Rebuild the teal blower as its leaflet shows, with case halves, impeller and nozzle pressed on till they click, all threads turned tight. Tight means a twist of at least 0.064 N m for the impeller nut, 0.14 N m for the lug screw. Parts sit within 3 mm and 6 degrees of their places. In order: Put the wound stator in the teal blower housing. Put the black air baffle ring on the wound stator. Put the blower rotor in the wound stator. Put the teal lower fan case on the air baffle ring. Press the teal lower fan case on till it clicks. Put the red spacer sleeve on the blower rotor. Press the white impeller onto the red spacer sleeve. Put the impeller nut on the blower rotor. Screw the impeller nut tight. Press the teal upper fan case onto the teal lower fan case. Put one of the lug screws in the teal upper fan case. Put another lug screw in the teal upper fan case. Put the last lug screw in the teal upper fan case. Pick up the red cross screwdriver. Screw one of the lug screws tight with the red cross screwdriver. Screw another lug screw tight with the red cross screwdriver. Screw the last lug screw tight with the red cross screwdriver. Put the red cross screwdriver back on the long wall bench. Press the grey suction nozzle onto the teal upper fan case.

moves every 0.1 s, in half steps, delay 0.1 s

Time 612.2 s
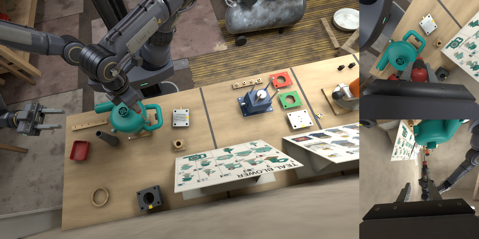C568 R379638309600507500500501600045e313588365 L444639319500600500563500422032e490583376

L502504492502612498500e528506516
L502504492502610498500e530508514
L502504492500610500500e530506516
L500504492500612500500e528508514
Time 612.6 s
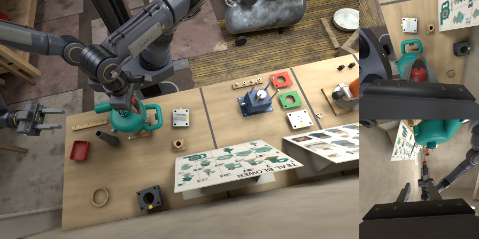C568 R379638309600507500500501600045e313588365 L445639318500600500484500401032e494587372

L498504492500612498500
L498504492500610498500
L498504492500612500500
L498504492502612500500e530516504
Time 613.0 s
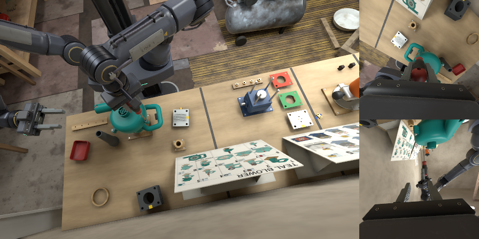C568 R379638309600507500500501600045e313588365 L445639317500600500416500446032e498591368

L496504492500612500500e530520500
L496504494500610500500
L496504494500612500500
L496504494502606500500
